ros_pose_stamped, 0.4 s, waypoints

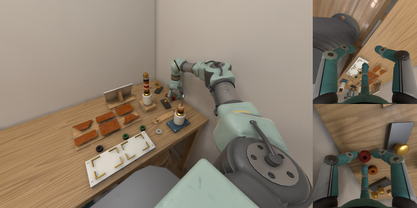R 534 -568 25, 0 -1 -100, 77 64 -1, 43, tips 0 -29 146, 26 15 146, -25 15 146. L 278 281 302, 0 0 -100, 50 87 0, 55, tips 0 36 146, 31 -18 146, -31 -17 146. Base. Head -39 42. Camera 91 -53 556, 58 -47 -67, -63 -78 0
right_pose: {position: {x: 0.5344, y: -0.5681, z: 0.0249}, orientation: {x: 0.422, y: 0.906, z: -0.005, w: 0.003}}
right_gripper: {position: 0.0430}
right_thumb: {thumb_x: 0.0000, thumb_y: -0.0292, thumb_z: 0.1462}
right_index: {index_x: 0.0257, index_y: 0.0150, index_z: 0.1465}
right_middle: {middle_x: -0.0254, middle_y: 0.0148, middle_z: 0.1465}
left_pose: {position: {x: 0.2779, y: 0.2808, z: 0.3021}, orientation: {x: -0.257, y: -0.966, z: -0.001, w: 0.001}}
left_gripper: {position: 0.0552}
left_thumb: {thumb_x: 0.0000, thumb_y: 0.0357, thumb_z: 0.1462}
left_index: {index_x: 0.0307, index_y: -0.0180, index_z: 0.1463}
left_middle: {middle_x: -0.0310, middle_y: -0.0172, middle_z: 0.1460}
base: {forward: 0.0000, left: 0.0000, turn_left: 0.000}
head: {pan: -0.676, tilt: 0.729}

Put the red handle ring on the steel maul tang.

right_pose: {position: {x: 0.5343, y: -0.5675, z: 0.0163}, orientation: {x: 0.423, y: 0.906, z: -0.005, w: 0.002}}
right_gripper: {position: 0.0299}
right_thumb: {thumb_x: 0.0000, thumb_y: -0.0229, thumb_z: 0.1462}
right_index: {index_x: 0.0195, index_y: 0.0108, index_z: 0.1465}
right_middle: {middle_x: -0.0192, middle_y: 0.0107, middle_z: 0.1465}
left_gripper: {position: 0.0550}
left_thumb: {thumb_x: 0.0000, thumb_y: 0.0358, thumb_z: 0.1462}
left_index: {index_x: 0.0308, index_y: -0.0181, index_z: 0.1462}
left_middle: {middle_x: -0.0311, middle_y: -0.0173, middle_z: 0.1460}
base: {forward: -0.0001, left: 0.0000, turn_left: 0.000}
